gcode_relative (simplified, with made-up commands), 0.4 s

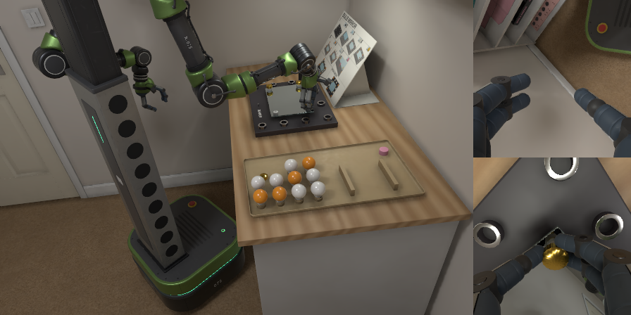R 534 -355 864, -1 0 -100, -96 -27 1, 13, tips 0 -15 144, 12 11 145, -12 19 146. L 164 219 842, 39 0 -92, -92 0 -39, 46, tips 0 32 145, 12 -31 147, -12 -30 147. Base. Camera -439 -1171 1594, 46 65 -61, 75 -65 -12

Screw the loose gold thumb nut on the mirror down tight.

T1 G91 G1 X0.3 Y0.0 Z0.8 A0.0 B0.0 C0.0 S17.9
T1 M100 (thumb) 0.0 -30.3 15.4
T1 M100 (index) 0.0 17.4 6.4
T1 M100 (middle) 0.0 29.3 11.9
T2 G91 G1 X0.0 Y0.0 Z0.0 A0.0 B0.0 C0.0 S45.7
